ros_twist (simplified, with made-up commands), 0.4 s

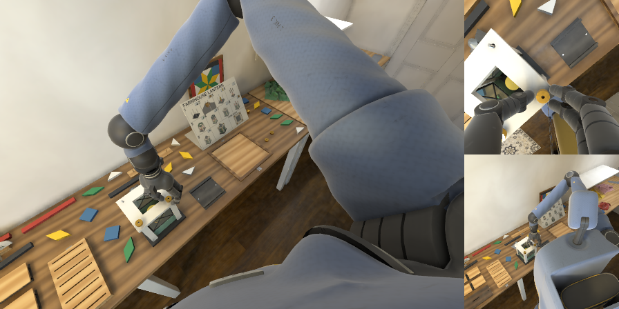R 553 56 208, 0 0 -100, -42 -91 0, 26, tips 0 -25 176, 15 24 178, -15 24 178. Base. Camera 128 -35 901, 58 -26 -77, -40 -91 0

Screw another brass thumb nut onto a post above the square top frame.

twist: {linear: {x: -0.004, y: -0.001, z: 0.000}, angular: {x: 0.01, y: 0.00, z: 1.88}}
gripper: {position: 0.026}
thumb: {thumb_x: 0.000, thumb_y: 0.000, thumb_z: 0.000}
index: {index_x: 0.000, index_y: 0.000, index_z: 0.000}
middle: {middle_x: 0.000, middle_y: 0.000, middle_z: 0.000}
cmd_vel: {linear: {x: 0.000, y: 0.000}, angular: {z: 0.000}}
